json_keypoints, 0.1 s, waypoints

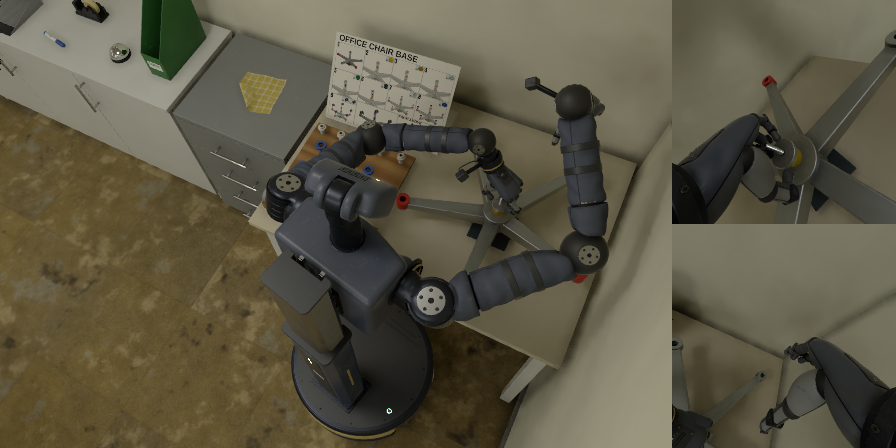R 620 -220 1175, 0 0 -100, 100 0 0, 96, tips 15 -12 123, 21 106 124, 4 106 125, -13 107 122, -28 104 102. L 492 -160 893, 0 0 -100, 8 100 0, 29, tips 16 -17 107, 16 -78 107, 6 -44 65, -10 -41 57, -22 -41 51. Base. Camera -303 -423 2300, 29 37 -88, 65 -76 -11
{"right": {"points": [620.1, -220.0, 1295.0, 562.0, -220.0, 1175.1, 678.0, -220.0, 1175.0], "thumb": [15.0, -12.1, 123.1], "index": [21.1, 105.7, 124.2], "middle": [4.0, 106.3, 125.3], "ring": [-12.5, 106.7, 121.6], "little": [-28.2, 104.4, 102.2]}, "left": {"points": [492.0, -159.8, 1012.7, 493.7, -135.2, 892.7, 489.8, -184.2, 892.6], "thumb": [15.7, -17.2, 106.6], "index": [15.8, -78.4, 107.5], "middle": [6.3, -44.4, 65.1], "ring": [-10.0, -40.8, 57.2], "little": [-22.1, -41.3, 51.3]}, "base": [0.0, 0.0, 0.000]}

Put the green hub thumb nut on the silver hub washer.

{"right": {"points": [620.0, -220.2, 1294.5, 562.0, -220.1, 1174.5, 678.0, -220.1, 1174.5], "thumb": [14.9, -12.0, 123.1]}, "left": {"points": [492.0, -160.0, 1014.1, 493.3, -135.5, 894.1, 490.1, -184.4, 894.1], "thumb": [15.6, -17.0, 106.5], "index": [15.9, -77.6, 107.4], "middle": [6.3, -44.5, 71.0], "ring": [-10.1, -40.7, 61.5], "little": [-21.5, -39.7, 56.5]}, "base": [-0.3, 0.0, -0.001]}
